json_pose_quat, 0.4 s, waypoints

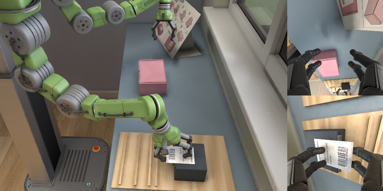R 590 -355 816, 41 -1 -91, -91 3 -41, 45, tips 19 -30 130, 18 31 130, -18 31 130, -18 -30 130. L 550 393 901, 1 -31 -95, 99 -11 5, 75, tips 18 46 147, 18 -46 146, -18 -46 146, -18 45 147. Base. Camera 492 -992 1623, -3 77 -64, 100 4 0
{"right": {"position": [0.590, -0.355, 0.816], "rotation": [0.145, -0.679, 0.704, -0.149], "gripper": 0.045, "thumb": [0.019, -0.030, 0.130], "index": [0.018, 0.031, 0.130], "middle": [-0.018, 0.031, 0.130], "ring": [-0.018, -0.030, 0.130]}, "left": {"position": [0.550, 0.393, 0.901], "rotation": [0.123, 0.740, 0.654, -0.099], "gripper": 0.075, "thumb": [0.018, 0.046, 0.147], "index": [0.018, -0.046, 0.146], "middle": [-0.018, -0.046, 0.146], "ring": [-0.018, 0.045, 0.147]}, "base": [0.000, 0.000, 0.000]}

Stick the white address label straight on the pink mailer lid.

{"right": {"position": [0.584, -0.354, 0.822], "gripper": 0.031, "thumb": [0.019, -0.024, 0.130], "index": [0.018, 0.022, 0.130], "middle": [-0.018, 0.022, 0.130], "ring": [-0.018, -0.022, 0.130]}, "left": {"thumb": [0.018, 0.046, 0.146], "ring": [-0.018, 0.046, 0.147]}, "base": [0.000, 0.000, -0.001]}
